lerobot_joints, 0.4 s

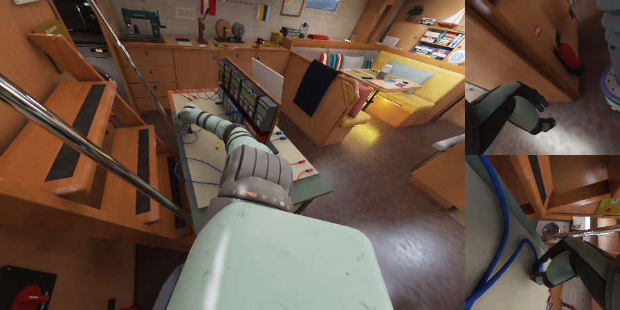R joints 19 62 -2 54 46 -37 -15, 471 -755 843, 0 -68 -74, 100 0 0, 8, tips 13 24 104, 13 53 105, 6 37 54. L joints -26 31 -24 75 10 4 12, 134 340 510, 0 -1 -100, -98 17 0, 22, tips 12 -22 104, 18 -57 105, 4 -57 105. Torso joints 252. Base. Head -75 44. Camera 71 -80 1379, 10 -69 -72, -96 -26 11
{"right_j1.pos": 18.7, "right_j2.pos": 62.2, "right_j3.pos": -2.1, "right_j4.pos": 53.6, "right_j5.pos": 45.9, "right_j6.pos": -36.8, "right_j7.pos": -15.3, "right_grip.pos": 10, "right_thumb_x.pos": 12.6, "right_thumb_y.pos": 24.5, "right_thumb_z.pos": 104.4, "right_index_x.pos": 13.0, "right_index_y.pos": 52.7, "right_index_z.pos": 105.4, "right_middle_x.pos": 5.8, "right_middle_y.pos": 37.4, "right_middle_z.pos": 53.7, "left_j1.pos": -26.0, "left_j2.pos": 31.3, "left_j3.pos": -23.5, "left_j4.pos": 74.8, "left_j5.pos": 10.4, "left_j6.pos": 3.9, "left_j7.pos": 11.9, "left_grip.pos": 28, "left_thumb_x.pos": 12.3, "left_thumb_y.pos": -21.8, "left_thumb_z.pos": 104.2, "left_index_x.pos": 17.7, "left_index_y.pos": -56.8, "left_index_z.pos": 105.1, "left_middle_x.pos": 3.5, "left_middle_y.pos": -56.9, "left_middle_z.pos": 105.5, "t1.pos": 251.9, "forward.pos": 0.0, "left.pos": 0.0, "turn_left.pos": 0.0, "pan.pos": -75.1, "tilt.pos": 44.5}

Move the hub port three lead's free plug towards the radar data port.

{"right_j1.pos": 18.8, "right_j2.pos": 62.2, "right_j3.pos": -2.2, "right_j4.pos": 53.3, "right_j5.pos": 46.1, "right_j6.pos": -36.7, "right_j7.pos": -15.5, "right_grip.pos": 19, "right_thumb_x.pos": 12.4, "right_thumb_y.pos": 20.9, "right_thumb_z.pos": 104.5, "right_index_x.pos": 12.0, "right_index_y.pos": 60.2, "right_index_z.pos": 105.3, "right_middle_x.pos": 5.3, "right_middle_y.pos": 36.3, "right_middle_z.pos": 60.9, "left_j1.pos": -26.0, "left_j2.pos": 31.3, "left_j3.pos": -23.5, "left_j4.pos": 74.8, "left_j5.pos": 10.4, "left_j6.pos": 3.8, "left_j7.pos": 11.9, "left_grip.pos": 28, "left_thumb_x.pos": 12.4, "left_thumb_y.pos": -21.7, "left_thumb_z.pos": 104.2, "left_index_x.pos": 17.7, "left_index_y.pos": -57.6, "left_index_z.pos": 105.3, "left_middle_x.pos": 3.5, "left_middle_y.pos": -56.9, "left_middle_z.pos": 105.5, "t1.pos": 251.9, "forward.pos": -0.1, "left.pos": 0.0, "turn_left.pos": 0.0, "pan.pos": -75.0, "tilt.pos": 44.5}
